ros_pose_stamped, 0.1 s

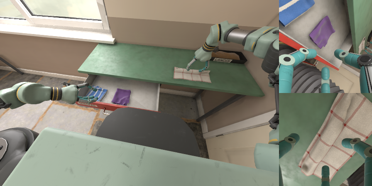R 672 -278 797, 12 0 -99, -99 0 -12, 87, tips 0 -64 147, 38 22 146, -39 22 147. L 332 323 789, 49 -56 -67, 81 1 59, 41, tips 0 28 147, 25 -14 146, -24 -14 146. Base. Head 10 56. Camera 94 14 1242, 55 10 -83, 17 -98 0
right_pose: {position: {x: 0.6719, y: -0.2781, z: 0.7969}, orientation: {x: -0.707, y: 0.705, z: -0.044, w: 0.042}}
right_gripper: {position: 0.0865}
right_thumb: {thumb_x: 0.0000, thumb_y: -0.0645, thumb_z: 0.1469}
right_index: {index_x: 0.0385, index_y: 0.0222, index_z: 0.1463}
right_middle: {middle_x: -0.0388, middle_y: 0.0225, middle_z: 0.1466}
left_pose: {position: {x: 0.3317, y: 0.3231, z: 0.7889}, orientation: {x: 0.705, y: 0.581, z: 0.011, w: 0.407}}
left_gripper: {position: 0.0409}
left_thumb: {thumb_x: 0.0000, thumb_y: 0.0285, thumb_z: 0.1467}
left_index: {index_x: 0.0247, index_y: -0.0144, index_z: 0.1465}
left_middle: {middle_x: -0.0244, middle_y: -0.0143, middle_z: 0.1461}
base: {forward: 0.0000, left: 0.0000, turn_left: 0.000}
head: {pan: 0.175, tilt: 0.978}

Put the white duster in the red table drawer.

right_pose: {position: {x: 0.6719, y: -0.2782, z: 0.7970}, orientation: {x: -0.707, y: 0.705, z: -0.044, w: 0.042}}
right_gripper: {position: 0.0908}
right_thumb: {thumb_x: 0.0000, thumb_y: -0.0703, thumb_z: 0.1469}
right_index: {index_x: 0.0388, index_y: 0.0223, index_z: 0.1463}
right_middle: {middle_x: -0.0385, middle_y: 0.0224, middle_z: 0.1463}
left_pose: {position: {x: 0.3316, y: 0.3231, z: 0.7889}, orientation: {x: 0.705, y: 0.581, z: 0.011, w: 0.406}}
left_gripper: {position: 0.0413}
left_thumb: {thumb_x: 0.0000, thumb_y: 0.0292, thumb_z: 0.1462}
left_index: {index_x: 0.0244, index_y: -0.0142, index_z: 0.1462}
left_middle: {middle_x: -0.0247, middle_y: -0.0145, middle_z: 0.1462}
base: {forward: -0.0002, left: 0.0000, turn_left: 0.000}
